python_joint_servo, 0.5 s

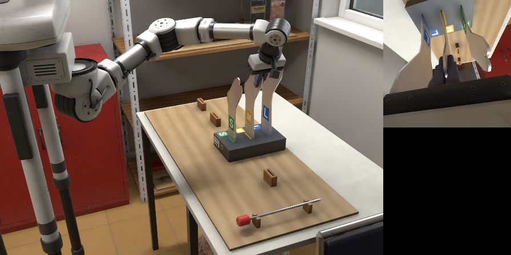R joints -42 109 92 75 93 111 51, 818 130 288, -7 46 -89, -99 -17 0, 4. Torso joints 659. Base. Camera 376 -1142 827, 14 87 -47, 98 -18 -3
arm.servo_j([-0.726, 1.903, 1.602, 1.314, 1.615, 1.945, 0.893])
arm.gripper.move(0.004)
torso.move(0.659)
base.move(0.000, 0.000, 0.000)

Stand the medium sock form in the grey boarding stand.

arm.servo_j([-0.728, 1.918, 1.630, 1.324, 1.592, 1.922, 0.884])
arm.gripper.move(0.000)
